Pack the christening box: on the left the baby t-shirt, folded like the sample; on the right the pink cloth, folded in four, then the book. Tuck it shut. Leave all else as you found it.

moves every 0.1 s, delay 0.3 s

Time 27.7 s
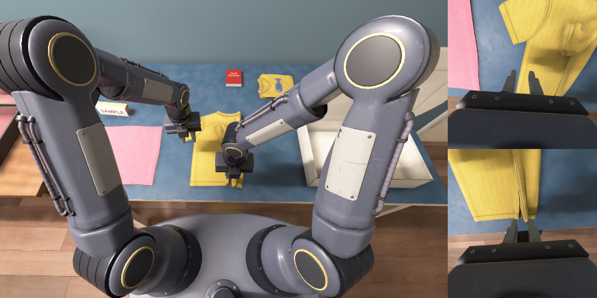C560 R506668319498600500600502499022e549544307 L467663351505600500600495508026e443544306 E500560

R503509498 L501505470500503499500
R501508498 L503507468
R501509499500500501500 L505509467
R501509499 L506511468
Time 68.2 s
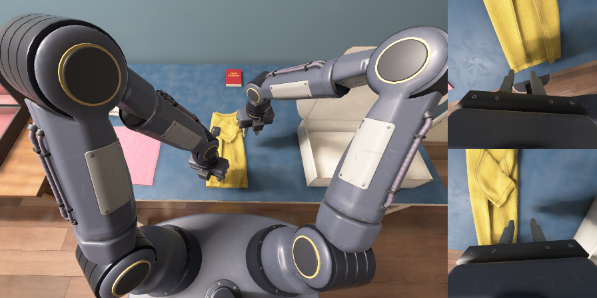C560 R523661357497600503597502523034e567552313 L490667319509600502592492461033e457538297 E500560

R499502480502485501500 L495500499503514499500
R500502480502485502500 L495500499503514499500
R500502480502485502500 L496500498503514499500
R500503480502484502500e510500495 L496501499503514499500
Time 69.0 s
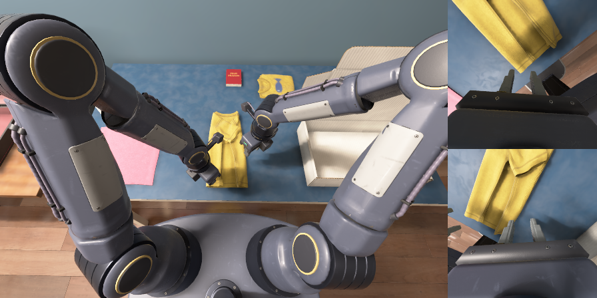C560 R523663340489599507577504563034e574548307 L486668318514599506567495426033e450538298 E500560

R499504483502483502500 L499501499503515499500
R500504484502484501500 L499501499503514499500
R500505484503485501500 L500502499503514499500
R499505486503486501500 L500502499503513499500
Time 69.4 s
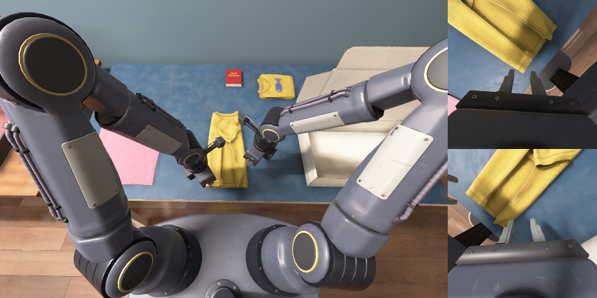C560 R523665333485599507559503581034e577548305 L485668318517598506548497413033e446539300 E500560

R497507487503486501500 L500504500503512499500
R495509487503487500500 L501506500503510500500
R492510488503488500500 L502508499503509500500
R491511489503488500500 L503509499503510500500
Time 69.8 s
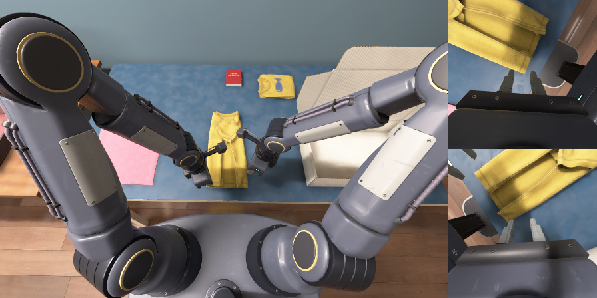C560 R523668327481598508539500592034e578548304 L485669318520598506529500404033e444541302 E500560

R490511490503489500500 L504510500503509500500
R490511491503490500500e482504512 L504510500503508499500
R491510492503491500500e484505512 L504509500503507499500
R491510492503491500500e486507512 L504508500503507500500
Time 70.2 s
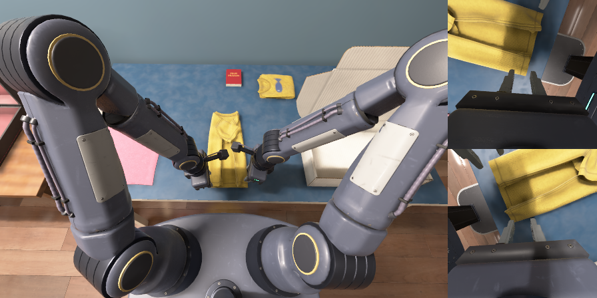C560 R519672322480598508521496598034e574549308 L486673318521598507514505401033e448542304 E500560

R492509494503492500500 L503507500502506500500
R493508495502493500500 L503507499502505500500
R496504497 L502504499502503500500
R499501498501499500500
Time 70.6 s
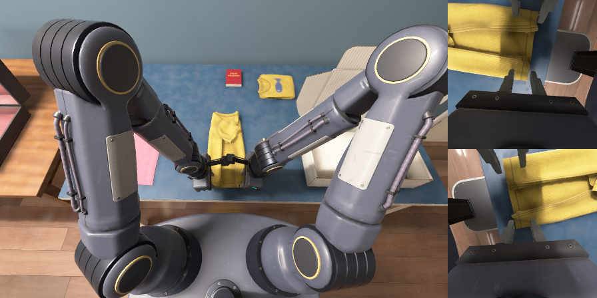C560 R515677319478597510507492599034e566551313 L488678319522597509503508400033e458544306 E500560

L499499499500500500500
hold
hold
hold
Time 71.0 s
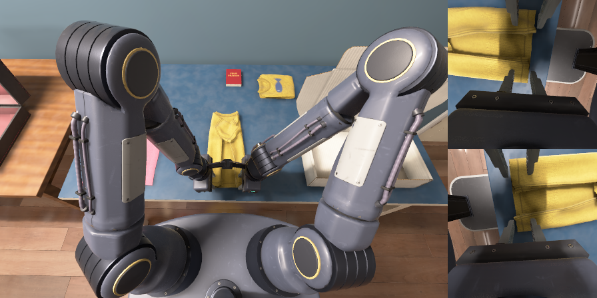C560 R514679318478597510502490599034e565554316 L489679319523597510500510401033e464545306 E500560

R500502500 L500502500
R499505500 L500505500
R499506500 L501506500
R499507500500501500500 L501507499
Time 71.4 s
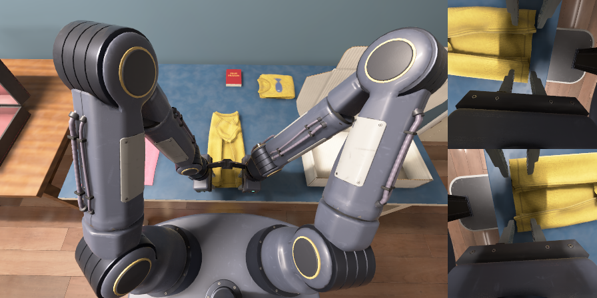C560 R514679318478597510502490599034e565554316 L489679319523597510500510400033e463545306 E500560

R499507500 L500507499
R499507500 L500507500
R499506500 L500506500
R499506500 L500506500
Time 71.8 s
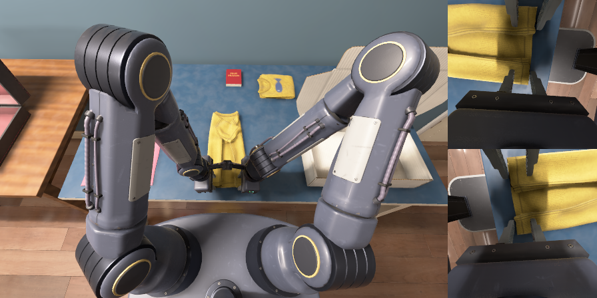C560 R514682319478597510503490599034e566557319 L489682319523597510500510400033e467547308 E500560

R499505500 L500505500
R499503500 L499503500
R500502500 L499502500
R500501499
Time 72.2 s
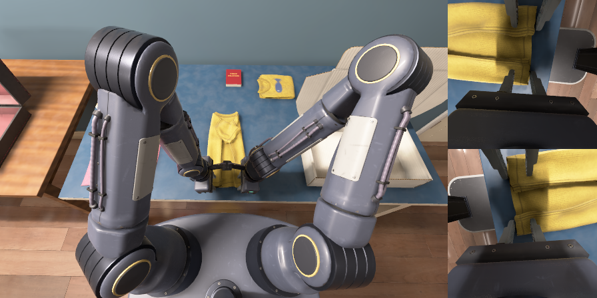C560 R513683319478597510503490600033e566560321 L489683319523597509500510400033e469549309 E500560

R500500499 L499501499
hold
hold
hold
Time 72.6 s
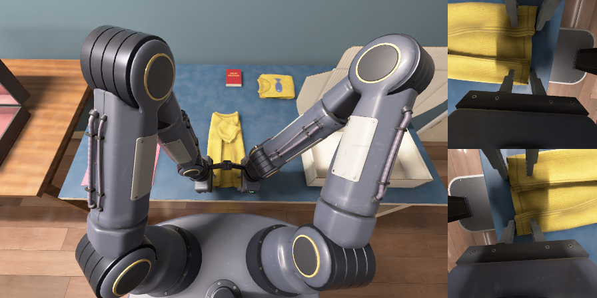C560 R513683319478597510503491600034e566559320 L489683319523597509500510400033e468548309 E500560

R500501500501500500496 L499501500501500500496
R500501501 L499502501
R500501503500500500491 L499502502500500501492
R500501504 L499501503
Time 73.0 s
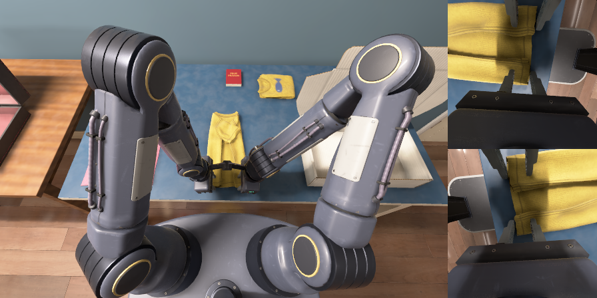C560 R513683319478597510503490599034e566559320 L489683319523597510500510401033e468548308 E500560

R499500504501500499495 L500501503500500500490
L500501502
R499500502501500500496 L500501502500500500495
R500501502
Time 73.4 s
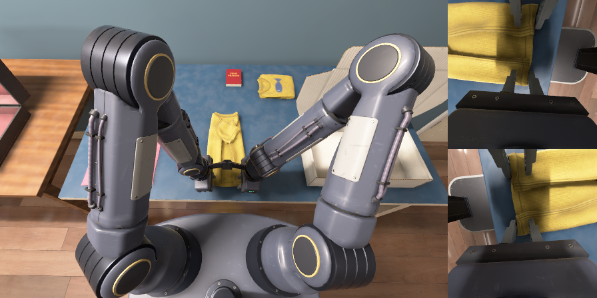C560 R514683320478597510503491600021e566559320 L489683320522597510500510401021e468548309 E500560

R500501502500500500495 L500501501500500500495
L500501501
R500500501500500500495 L499502501500500500495
R500501501
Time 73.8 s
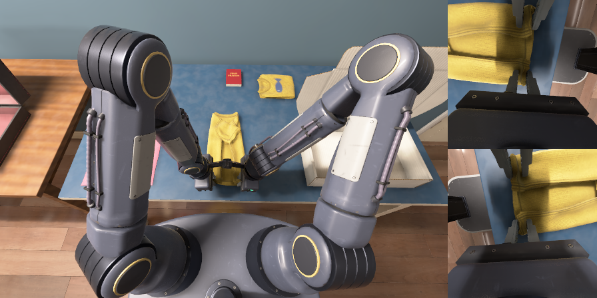C560 R514683321478597511503490599012e566559321 L489683321522597510499510401012e467549310 E500560

hold
hold
hold
R500502499
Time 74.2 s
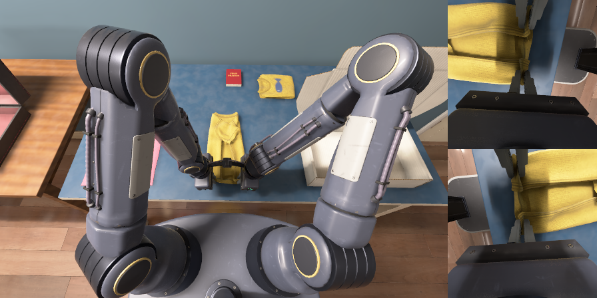C560 R513683322478597511503490599007e565559320 L489683322523597510499510401008e466549310 E500560

L499501499
R500501499
L500502499
hold
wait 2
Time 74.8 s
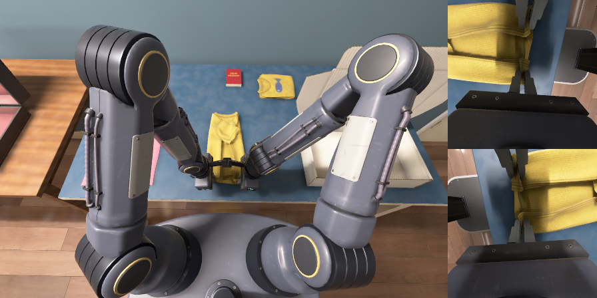C560 R513683322478597511503490599007e566559320 L489683322523597510499510401008e466549310 E500560

hold
R500502499
hold
hold
R500501499 L499502499
hold
hold
R500502499
hold
hold
R500501499
hold
R500502499
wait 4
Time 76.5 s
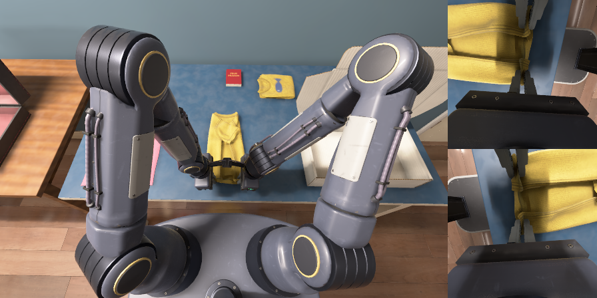C560 R514683322478597511503489599007e566559320 L489683322523597510499510401008e466549310 E500560

R500501499
hold
hold
R500502499
hold
hold
R500501499
hold
R500502499
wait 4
R500501499
hold
hold
R500502499
hold
hold
hold
R500501499
hold
hold
R500502499
hold
hold
R500501499
hold
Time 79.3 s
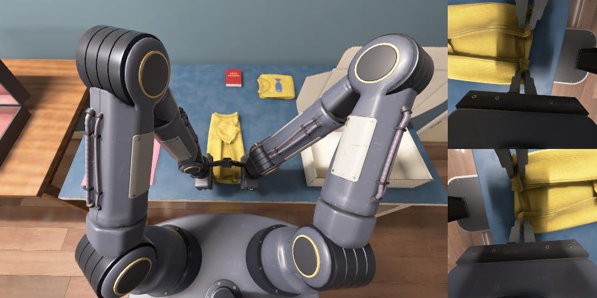C560 R514683322478597511503489599007e566559320 L489683322523597510499510401008e466549310 E500560

R500502499
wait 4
R500497500 L500497499
R500493500499500500500 L499493500
R500490501 L499490501499500500500
R499487502 L500488502
R499486504499500500500 L500486504499500500500
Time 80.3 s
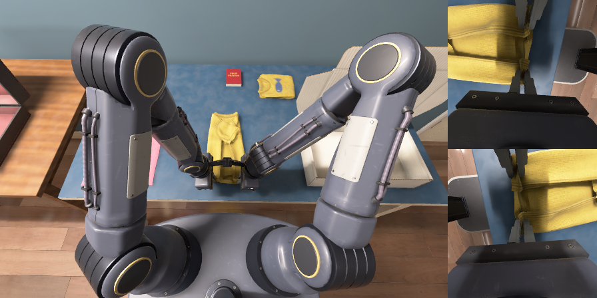C560 R513682322478597511503490599006e565558320 L489682322522597510499510401007e465548309 E500560

R499486505 L500485505
R500485506499500500500 L499484507499500500500
R500484507 L499484507
R500484509499500500500 L500484509499500499500
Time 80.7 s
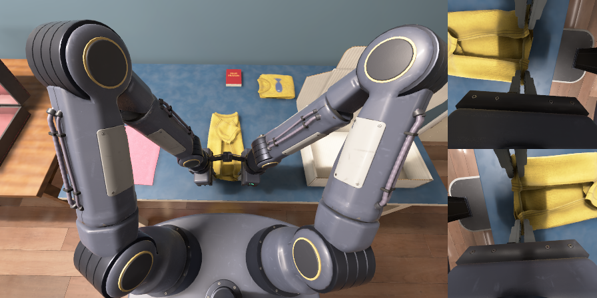C560 R514677323478597509503491600006e564552314 L489677323522597508500509400007e453546310 E500560

R500484510499499500500 L500484510499500499500
R500484512498499500500 L500484512498500500500
R500483514 L500483514
R500484516499500500500 L500484516499500500500
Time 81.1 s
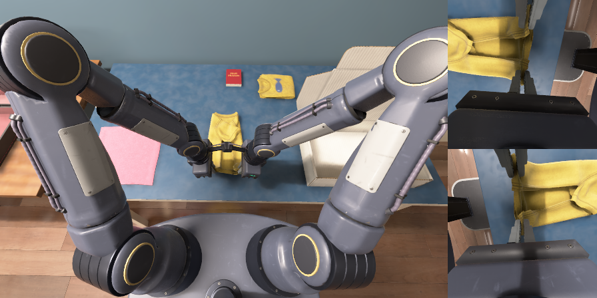C560 R514670327478597508503493600006e571551310 L489670327523597507499507400007e438546308 E500560

R500484516499500500500 L500485517499500500500
R500484519498500500500 L500485519498500500500
R500486520 L500486520
R500487522499500500500 L500487522499500500500
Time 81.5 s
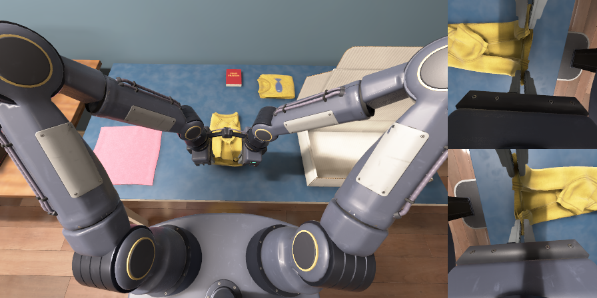C560 R514663334478597505502495600006e578551308 L489662334523597505499505400007e430547307 E500560

R500488523499500500500 L500488523499500500500
R500490525498500500500 L500490524499500500500
R500491526 L500491526498500500500
R500493526499500500500 L500493526
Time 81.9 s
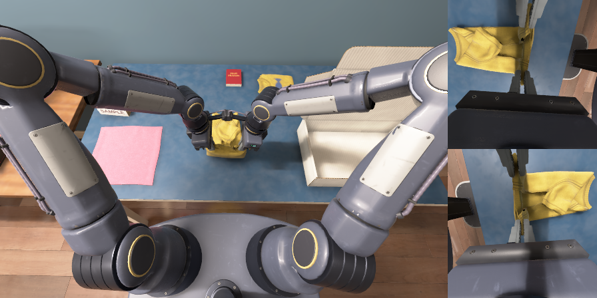C560 R514657343478597503502497600006e581553308 L489657344522597502499503400007e426549308 E500560

R499494526499500500500 L500494527499500500500
R499497526499500500500 L499497526499500500500
R500498526499500500500 L499499526499500500500
R500500526499500500500 L500500526499500500500
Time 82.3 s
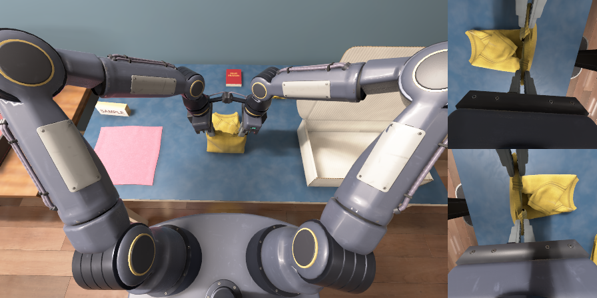C560 R514653355478598501502500600006e581557312 L489653355522597500499500400007e426552312 E500560

R500502526499500500500 L500502525499500500500
R500504525499500500500 L500504525499500500500
R500506523499500500500 L500506524499500500500
R500507522499500500500 L500507522499500500500
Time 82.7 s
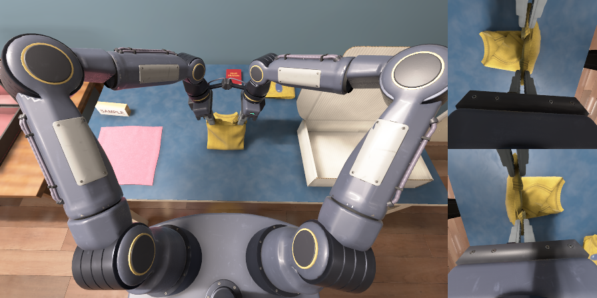C560 R513653367478597498502502600006e579562318 L489653367523597498499498400007e427558318 E500560

R500508521499500500500 L500509521499500500500
R500510520499500500500 L500510520499500500500
R500511518499500500500 L500511518499500500500
R500511516499500500500 L500511515499501500500
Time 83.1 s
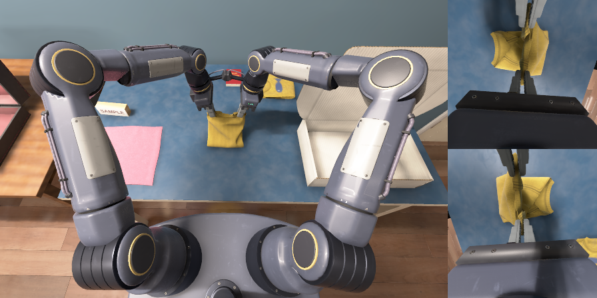C560 R514656377478597496502504600006e576569324 L489656377523597495499496400007e430565324 E500560

R500512514499500500500 L500512514
R500513512 L500513513499500500500
R500513510499499500500 L500513511
R500513509e495520509 L500513508
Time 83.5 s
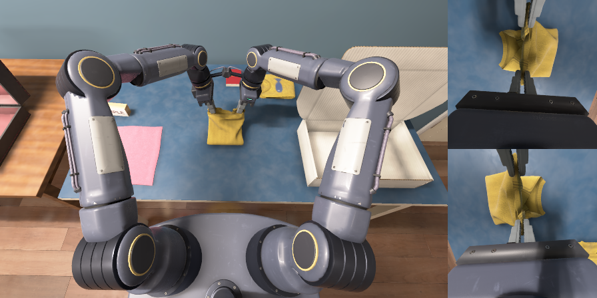C560 R514661385478597494501507600006e572577329 L489661385523597493498493400007e433573329 E500560

R499513508499500500500 L500513507499500500500
R500513506 L500513506
R500512505 L500512505
R500511504500500500500 L499511504500500500500
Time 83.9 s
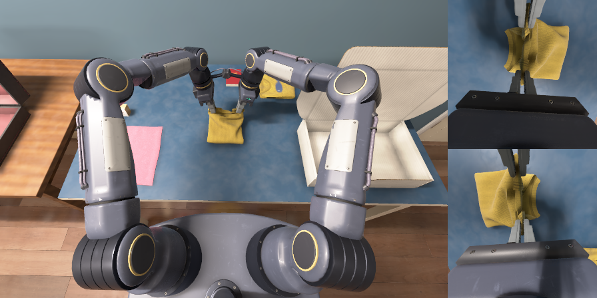C560 R514667390478597492500508600006e569584333 L489667390522597492498492400007e436580333 E500560

R500511502499500500500 L499511502499500500500
R500511501 L500510502
R500508501 L500509501
R500504500 L500504500500500500500
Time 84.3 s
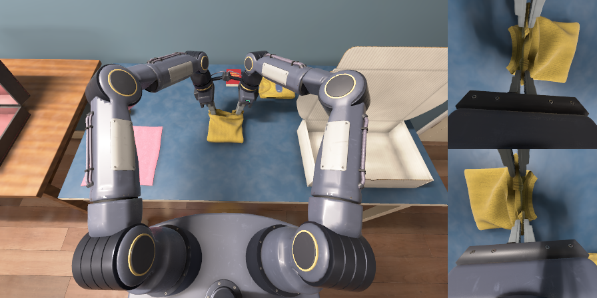C560 R513673393478597491500510600006e567590335 L488673393523597490498491400007e438586335 E500560

R500501499
hold
hold
hold
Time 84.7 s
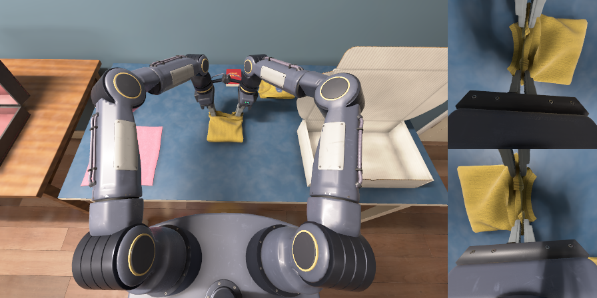C561 R513676393478597490500510599006e566592336 L489676393523597489498490401007e439589336 E500560

hold
R500498500499500501500 L500499500499500500500
R500497502498500501500 L500499501498501500500
R499498503497500500500 L501499503498501500500
R498499504497499500516 L500499504498500500515
R499500504498499500500 L500499504498500500500
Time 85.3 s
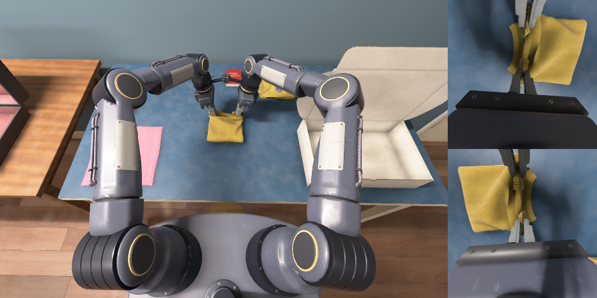C560 R514676394477597489500511599006e566593336 L489676394523597488498489401007e440589337 E500560

R499499503498500500530 L501499505498501500529
R499499503498500500500 L502499504498501500500
R499499503498500500532 L501500503498500500538
R498499502 L501499503
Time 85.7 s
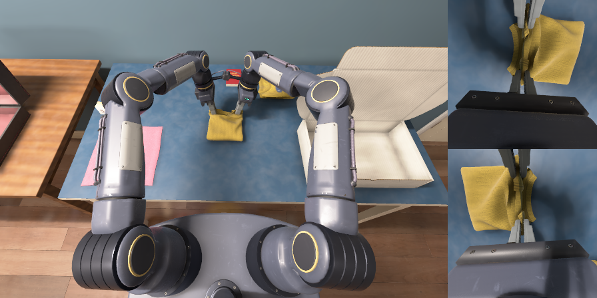C561 R513676396477596485500515599009e563596338 L489676396522596485497485401007e442593338 E500560

R498499502 L501499502
hold
R499501499 L500500499
hold
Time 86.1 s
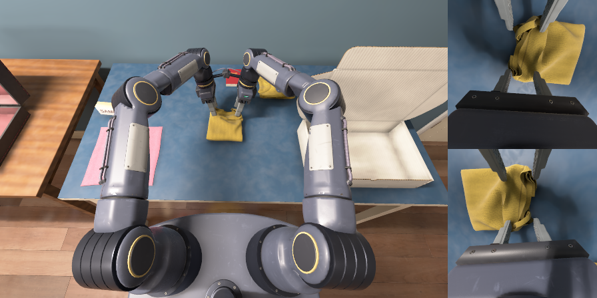C561 R513676397477596483500518598048e559599338 L489676398522596483497483402048e446597339 E500560

L500500499
hold
hold
hold
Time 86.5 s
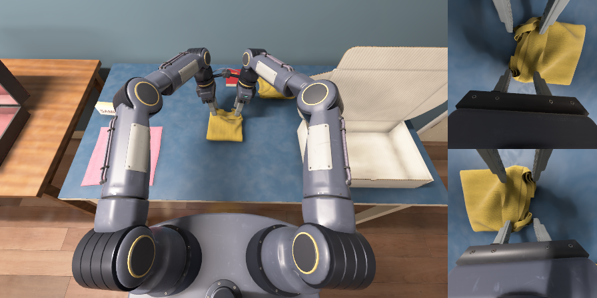C561 R512676398477596483500518598048e558600339 L490676398522596483497483402048e446598339 E500560

hold
R500500499 L499500499
R499503499 L500503500
R499506499 L500506501
R499507499 L500506500500500501500
R499506499501499499500 L500506500
R499507499 L501507499
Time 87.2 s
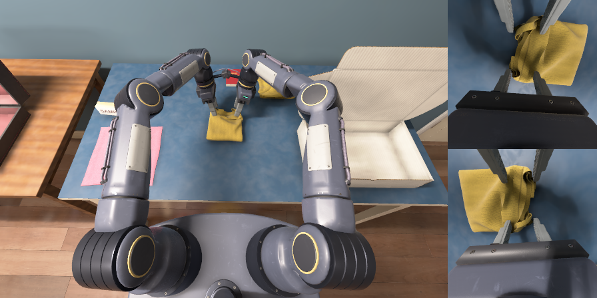C561 R512677398477596483500518598048e558600339 L490677399522596483497483402048e447598339 E500560

R498508498500500500500 L501508498
R499508498 L500508498
R499508498 L500508498
R499507498 L500508498
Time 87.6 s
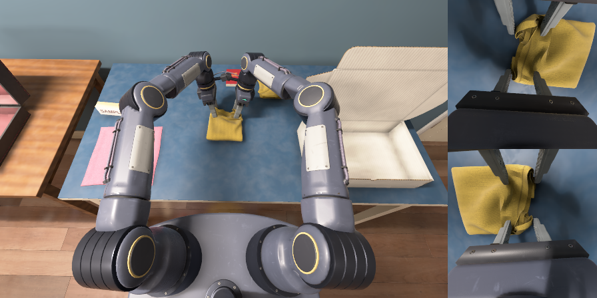C561 R512681398478596483499517599048e557602339 L490681399522596483497483402048e448601339 E500560

R499508498 L500510498
L500509498
R500507499 L500508498
R500505499 L499506499498500500500
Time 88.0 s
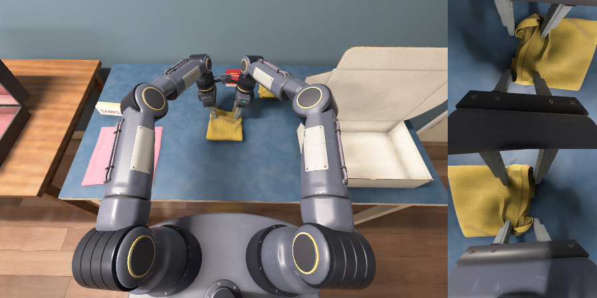C560 R511683398477596484499516599047e557603340 L490683400522596484497484401047e449603340 E500560

L499505499
R501504499 L499504499
R501503499
L498503499
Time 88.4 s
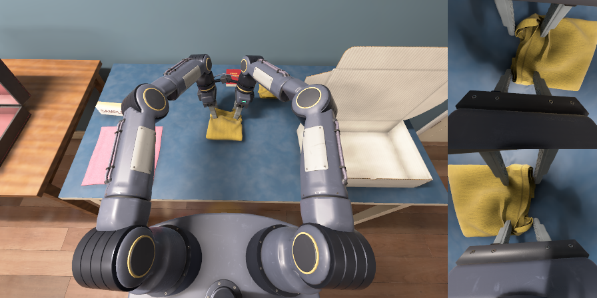C560 R511682399477596484499516599047e556604341 L490682400522596483497483401046e449603341 E500560

hold
R501502499
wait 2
R501503499500500500496 L498503498499500500496
R501503497499500500500 L498503497
R501503496498500499492 L498504496498500501492
R501503496498500499500
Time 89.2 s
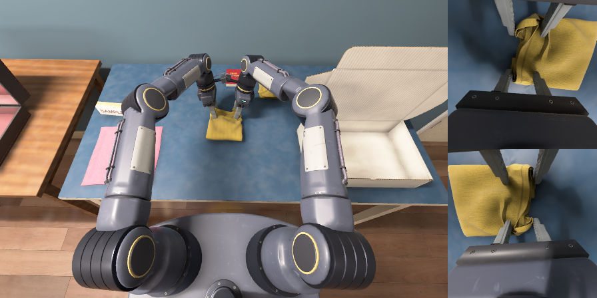C560 R511682398477596483499517599047e556604340 L490682400522596482497483402047e449603340 E500560

R500502495498500500496 L499503494498500501494
L499503493
R500503495499500500495 L499503494498500500495
R499503495 L500503494497501500500
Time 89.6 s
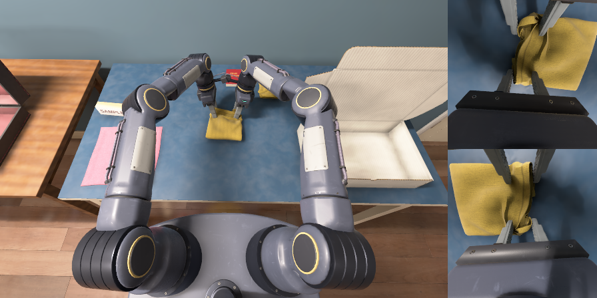C560 R511682398478596482499518598039e556604340 L490682399522596482497482402040e449604340 E500560

R500502495498500500495 L500503495498501500495
L500503494498500500500
R499503496498500500496 L500503494498500500496
R499503496
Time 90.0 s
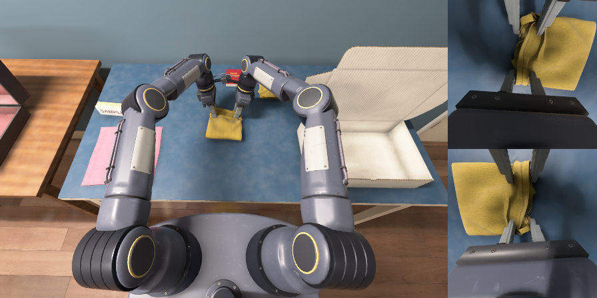C560 R512683397477596482499519598031e557603340 L489682398522596480496480402031e449604340 E500560

R499503496499499499495 L500503496499500500495
R500503495 L500503495
R500503497499500500494 L500503496499500500495
hold
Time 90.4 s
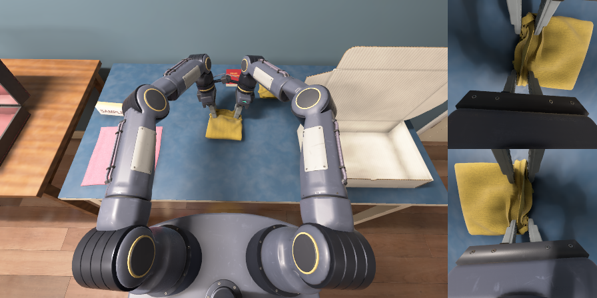C560 R512683396477595479500521598024e556604340 L489683398522595479496479402023e449604340 E500560

L500503498
hold
R500503498500499500493 L500503498500500500494
hold
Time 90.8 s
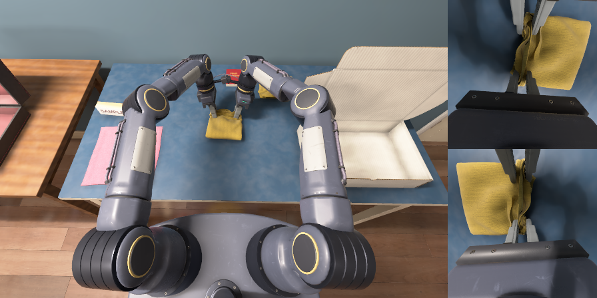C560 R512683396477595478499523597015e556605340 L489682397522595477496478403015e449604340 E500560

hold
hold
R500503498501500499495 L500503499500500500495
R500503498501500499495 L500503499500500500495
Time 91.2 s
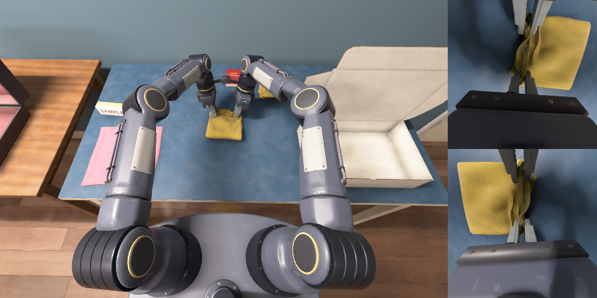C560 R512682396477595477499523597010e556605340 L490682397522595477496477403010e449604340 E500560

R500503498500500500500
hold
hold
hold
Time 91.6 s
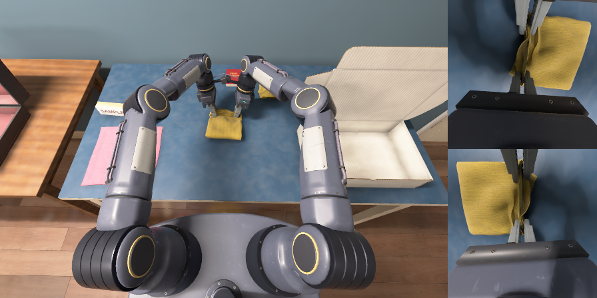C560 R512682396478595478499522598007e556604340 L490682397522595477496477403007e449604340 E500560

hold
hold
hold
L500504498
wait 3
R500501497 L500501498
R500499497501500500500 L500499498501500500500
R500496497 L500497498502500500500
R500493498502500500500 L499494497502500500500
R500492498 L499493497502500500500
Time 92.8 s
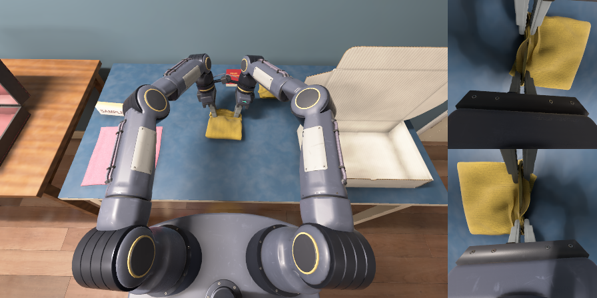C560 R512682395477595478499522597007e556604340 L490682397522595477496477403007e449604340 E500560

R500492498501500500500 L500492498
R500493498501501500500 L500493498501500500500
R500494498 L500494498501500500500
R500496498501500500500 L500496499501500500500
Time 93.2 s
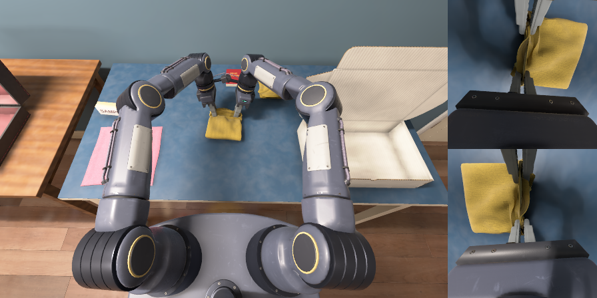C561 R512680395477595480499520598007e558601339 L489680396522595479496480402006e447600339 E500560

hold
hold
hold
hold
